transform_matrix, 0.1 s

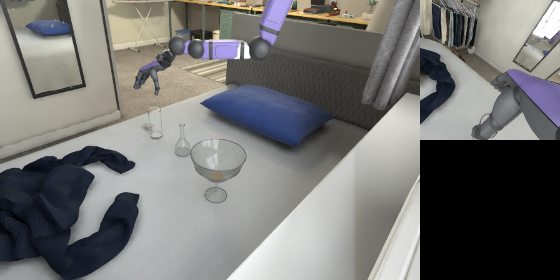R 388 -406 266, 30 5 -95, 30 -95 4, 93, tips 15 -8 122, 21 102 119, 4 104 123, -13 104 119, -28 99 100. Base. Camera 986 551 693, -62 -58 -53, -70 71 3
matrix: 0.906 0.301 0.297 0.388 0.300 -0.953 0.050 -0.406 0.298 0.044 -0.953 0.266; gripper: 0.093; thumb: 0.015 -0.008 0.122; index: 0.021 0.102 0.119; middle: 0.004 0.104 0.123; ring: -0.013 0.104 0.119; little: -0.028 0.099 0.100
base: 0.000 0.000 0.000

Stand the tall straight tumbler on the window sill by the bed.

matrix: 0.932 0.138 0.334 0.368 0.140 -0.990 0.018 -0.414 0.333 0.031 -0.942 0.239; thumb: 0.015 -0.009 0.122; index: 0.021 0.101 0.119; middle: 0.004 0.103 0.123
